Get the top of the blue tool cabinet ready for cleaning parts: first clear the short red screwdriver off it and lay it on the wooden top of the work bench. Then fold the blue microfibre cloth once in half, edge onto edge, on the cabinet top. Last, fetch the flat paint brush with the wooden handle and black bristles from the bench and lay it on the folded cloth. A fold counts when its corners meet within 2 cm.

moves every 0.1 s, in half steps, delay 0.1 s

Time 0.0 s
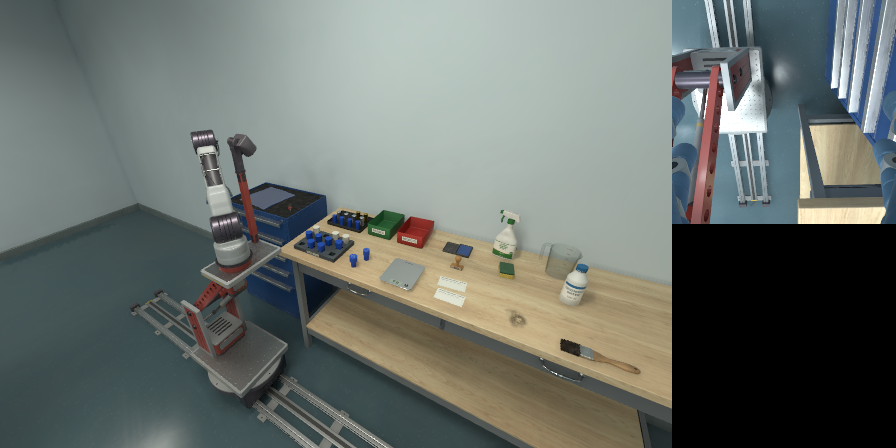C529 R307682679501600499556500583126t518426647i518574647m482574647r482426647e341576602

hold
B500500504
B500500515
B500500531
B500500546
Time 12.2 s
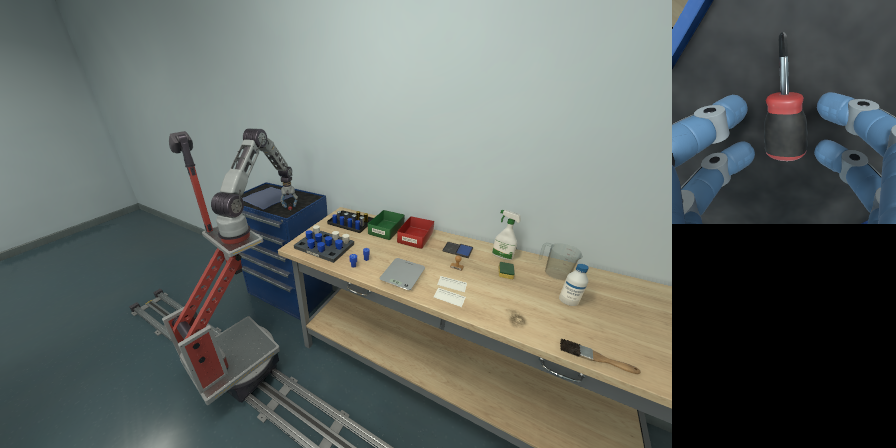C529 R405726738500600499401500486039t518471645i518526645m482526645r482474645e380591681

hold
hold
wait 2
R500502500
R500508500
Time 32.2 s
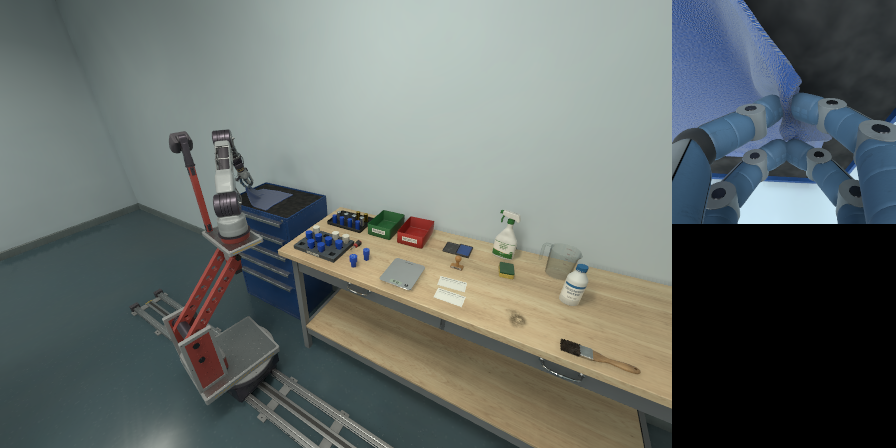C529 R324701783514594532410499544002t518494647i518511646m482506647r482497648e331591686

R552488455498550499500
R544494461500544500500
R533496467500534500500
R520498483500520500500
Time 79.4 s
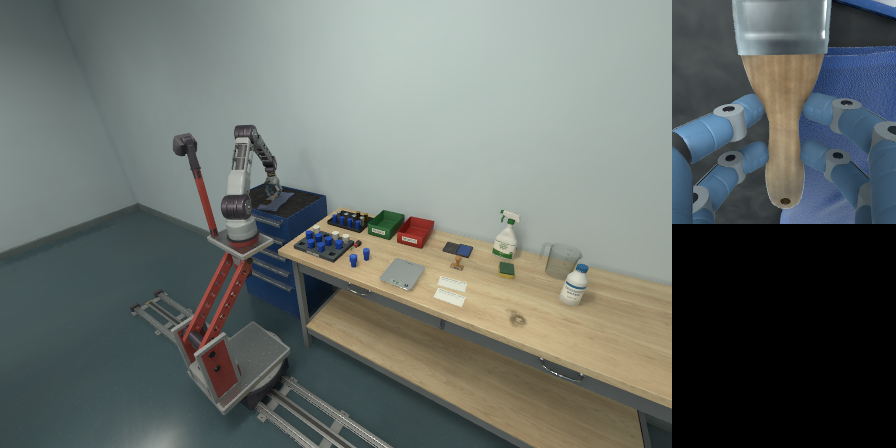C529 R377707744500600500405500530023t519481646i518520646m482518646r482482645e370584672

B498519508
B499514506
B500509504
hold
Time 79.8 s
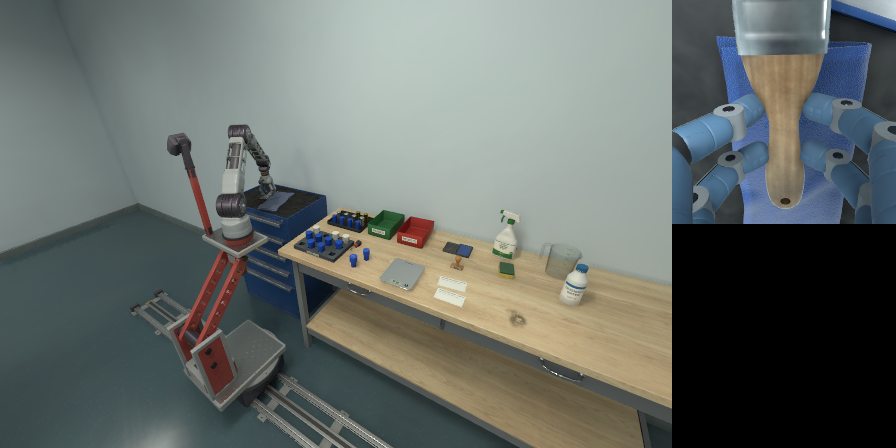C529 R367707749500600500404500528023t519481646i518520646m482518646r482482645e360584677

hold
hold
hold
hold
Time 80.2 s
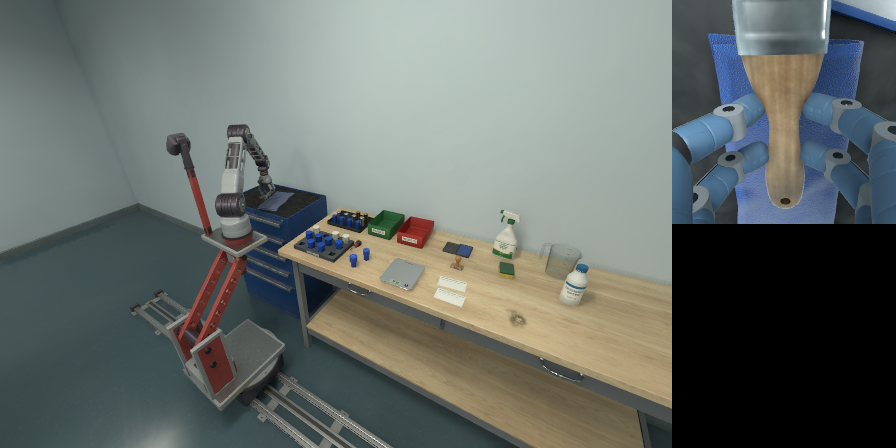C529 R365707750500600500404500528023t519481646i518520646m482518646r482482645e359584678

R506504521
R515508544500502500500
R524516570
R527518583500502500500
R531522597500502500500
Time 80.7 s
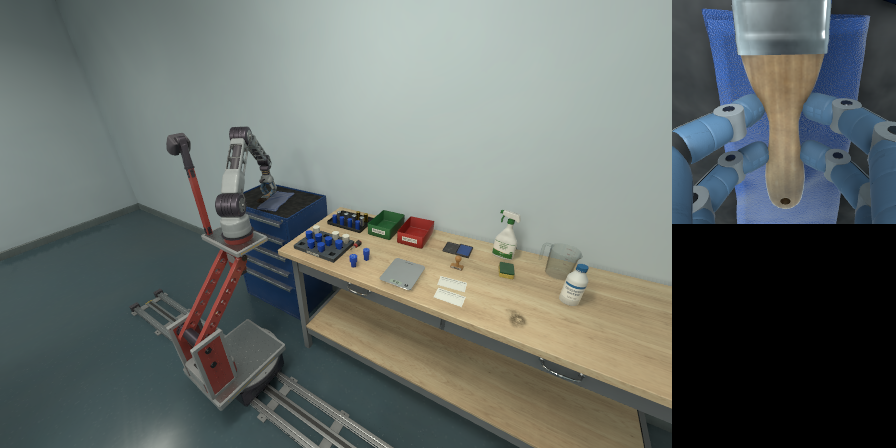C529 R367708758500600500404500529023t519481646i518520646m482518646r482482645e361589683

R533524601500504500500
R532530598
R527538586
R521546565
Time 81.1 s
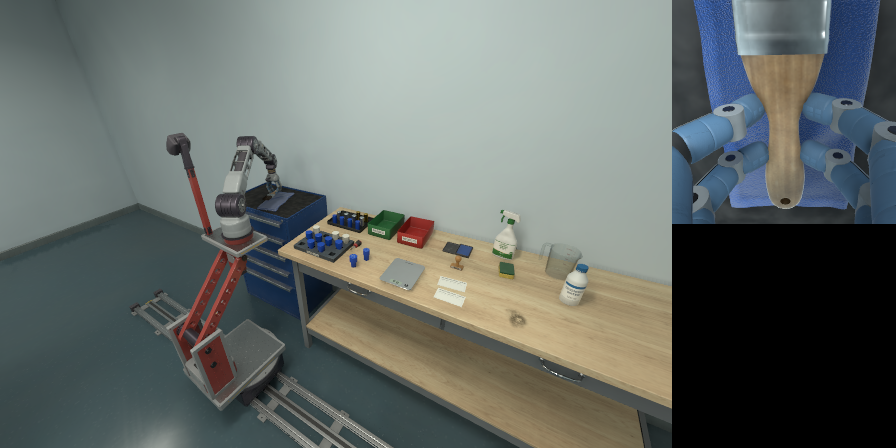C529 R374714778500600499405500531023t519481646i518520646m482518646r482482645e364606695

R515552544
R508552525
R504548514
R502536504
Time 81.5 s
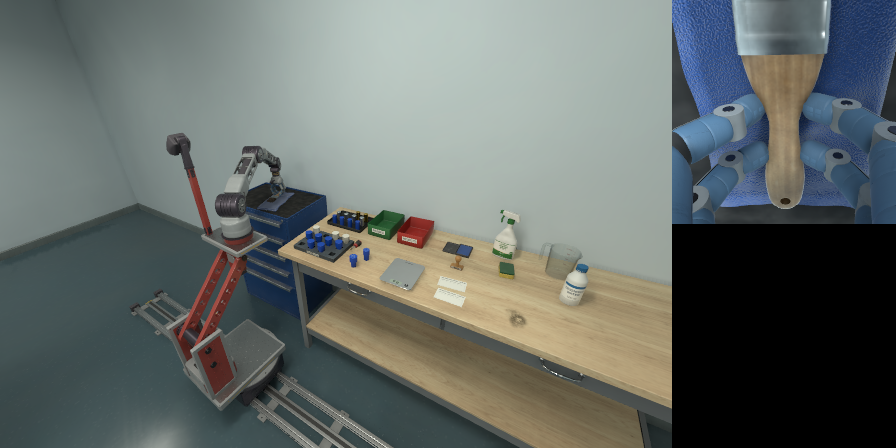C529 R377723788500600499405500531023t519481646i518520646m482518646r482482645e366621703

R502524501
R500512500t500516494m500477490r500522491
hold
hold
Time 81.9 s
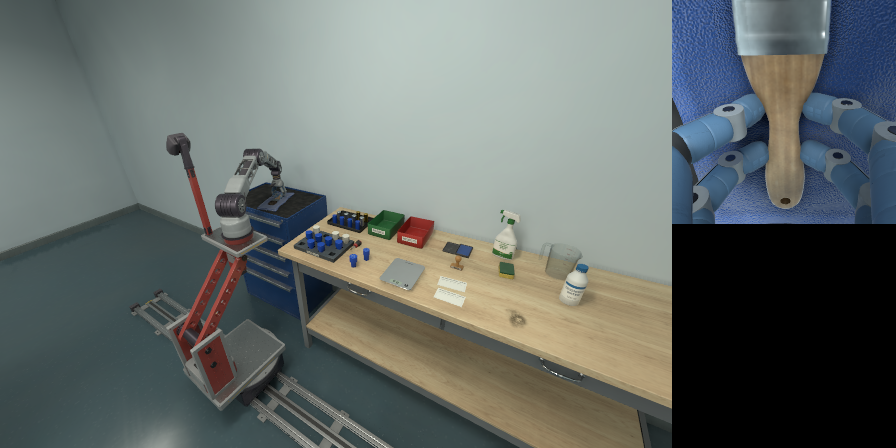C529 R377729788500600500405500531023t519481646i518520646m482518646r482482645e366625704

Rm500478490r500521491
Rt500510496i500484494m500486494r500514495
Rt500498499i500499499m500501499r500499499
R500500500t500490501i500510501m500512501r500489501
Rt500489501i500512501m500513501r500487501
Rt500490501i500512501m500512501r500488501
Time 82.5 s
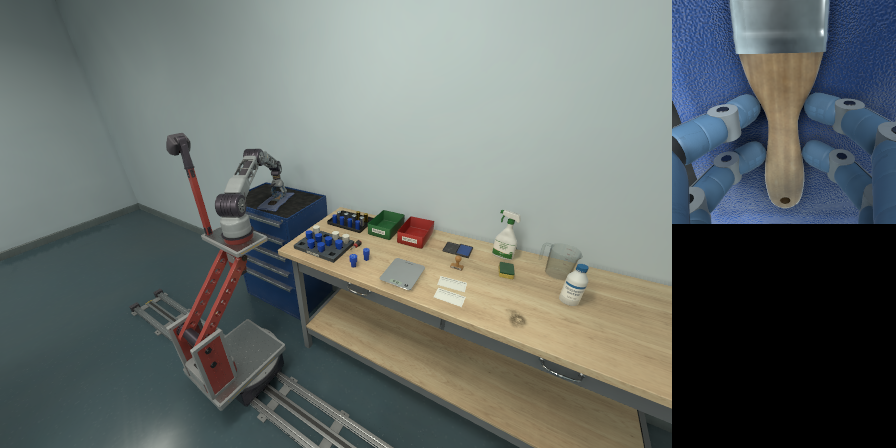C529 R377729788500600500405500531033t519475646i518524646m482523646r482476646e366625704

Rt500496500i500505500m500505500r500494500
Rr500499500
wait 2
R500498500
R500496500
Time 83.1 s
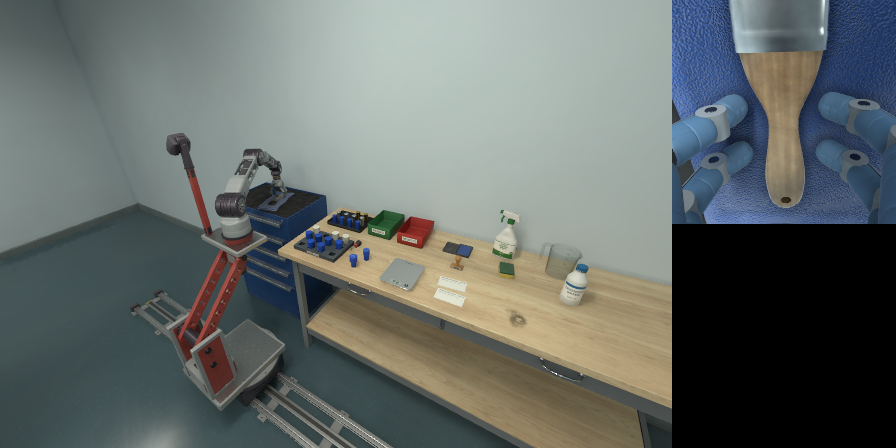C529 R377729788500600500405500531046t519469646i518531646m482531646r482469646e366625704

R500496500
R500492500
R500486500
R500470500
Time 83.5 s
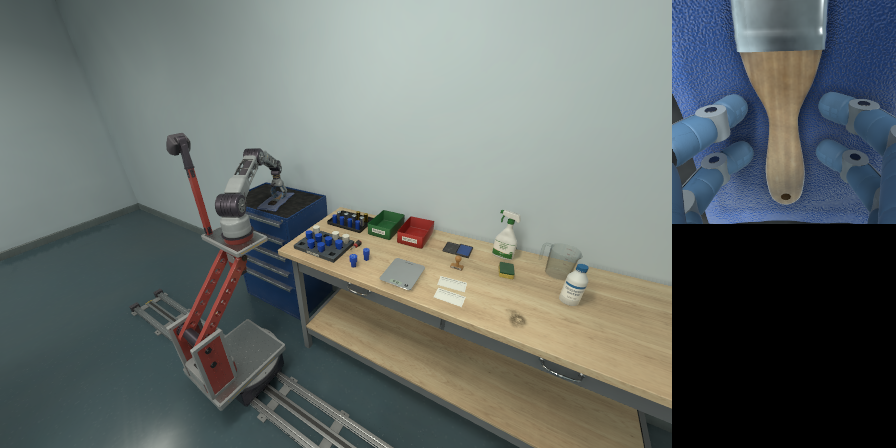C529 R377728788500600500405500531047t519469646i518531646m482531646r482469646e366624704

R498452499
R500426494
R498406487
R496396468
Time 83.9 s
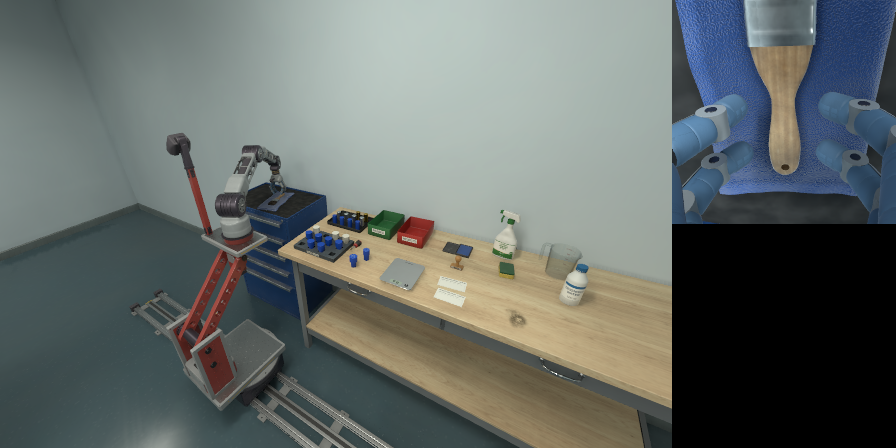C529 R377717788500600500405500531047t519469646i518531646m482531646r482469646e366619702

R493400447
R491418427
R490440419
R489460420
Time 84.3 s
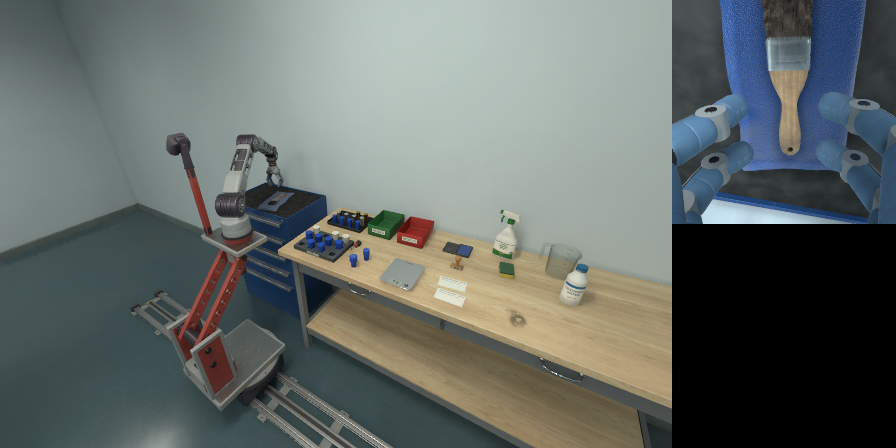C529 R376698776500600500405500531047t519469646i518531646m482531646r482469646e365601692

R490470428
R491478443
R495482456
R497490476
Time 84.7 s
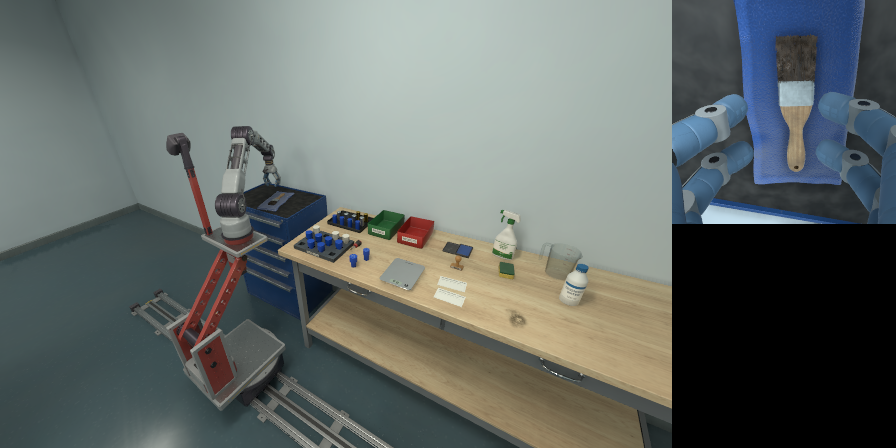C529 R374692763500600500405500531047t519469646i518531646m482531646r482469646e363587680

hold
hold
R500502500
hold
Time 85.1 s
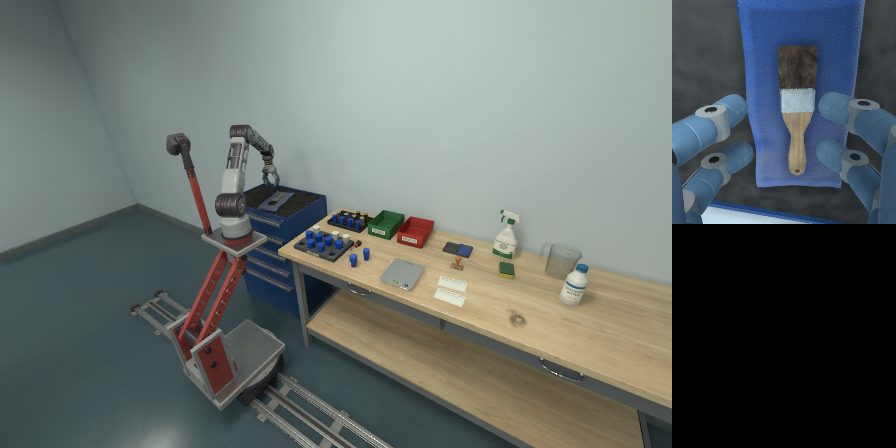C529 R374692761500600500405500531047t519469646i518531646m482531646r482469646e363584678

hold
hold
hold
hold
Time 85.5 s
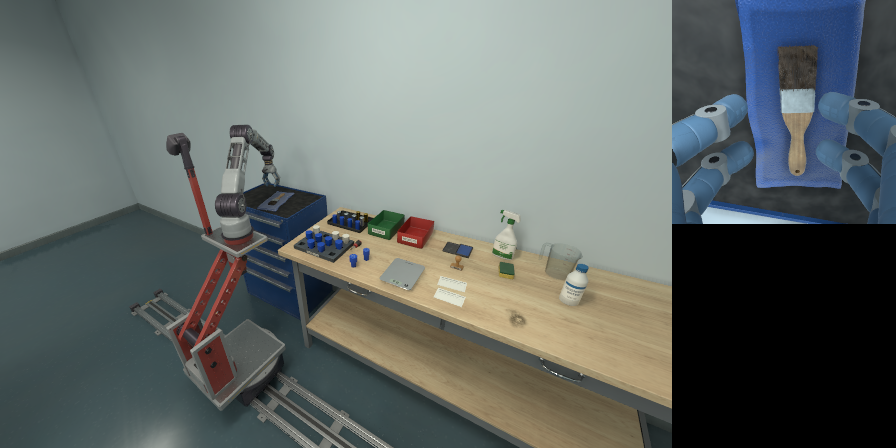C529 R374692761500600500405500531047t519469646i518531646m482531646r482469646e363584678

hold
hold
hold
hold
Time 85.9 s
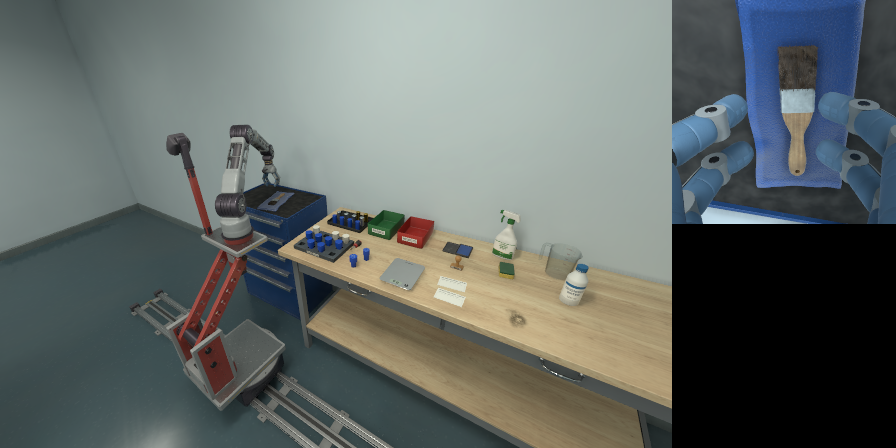C529 R374692761500600500405500531047t519469646i518531646m482531646r482469646e363584678

done
